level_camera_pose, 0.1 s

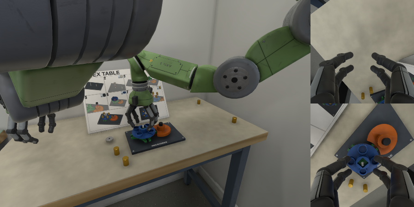R -62 296 522, 0 100 1, 92 1 -39, 55, tips 19 -35 147, 18 36 147, -18 35 147, -18 -36 147. L -404 261 410, 0 100 0, 14 0 99, 43, tips 18 30 146, 18 -30 146, -18 -30 146, -18 30 146. Base. Camera 1183, -1 37 93, 100 3 0
R485574381500600501592501461055t500500500i500500500m500500500r500500500 L399565353500600500514500599043t500500500i500500500m500500500r500500500 B500500500

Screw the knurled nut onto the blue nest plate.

R478569379500600500597500475053t500501500i500499500m500499500r500501500 L399565353500600500514500599044i500500501m500500501r500500501
